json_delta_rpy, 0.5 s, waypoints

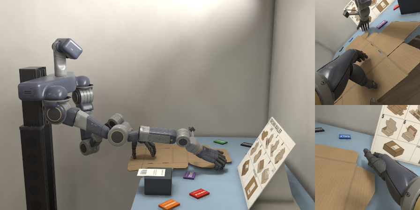R 812 -118 859, 18 42 -89, 98 -19 10, 0, tips 64 96 80, 23 80 105, 5 85 111, -13 79 106, -32 69 91. L 460 -13 870, 23 -5 -97, -95 20 -23, 90, tips 15 6 124, 21 -99 125, 4 -99 126, -12 -100 122, -28 -100 105. Base. Camera 635 -1718 1486, -6 98 -20, 100 6 -1

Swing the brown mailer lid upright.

{"right": {"position": {"x": -0.1, "y": 0.1, "z": -0.1}, "rotation": {"roll": -0.1, "pitch": -0.1, "yaw": 0.0}, "thumb": {"thumb_x": 0.8, "thumb_y": -0.2, "thumb_z": 0.4}, "index": {"index_x": 0.0, "index_y": 0.5, "index_z": -0.3}, "middle": {"middle_x": 0.0, "middle_y": -0.1, "middle_z": 0.0}, "ring": {"ring_x": 0.0, "ring_y": 0.0, "ring_z": -0.1}, "little": {"little_x": -0.1, "little_y": 0.0, "little_z": -0.1}}, "left": {"position": {"x": -0.6, "y": 0.5, "z": -4.9}, "rotation": {"roll": -0.3, "pitch": -2.7, "yaw": 0.7}, "grip": 0.93, "thumb": {"thumb_x": 0.4, "thumb_y": -0.3, "thumb_z": -0.2}, "index": {"index_x": 0.0, "index_y": 0.2, "index_z": 0.0}, "middle": {"middle_x": 0.0, "middle_y": 0.3, "middle_z": 0.0}, "ring": {"ring_x": 0.0, "ring_y": -0.4, "ring_z": 0.1}, "little": {"little_x": 0.1, "little_y": 0.0, "little_z": 0.3}}}
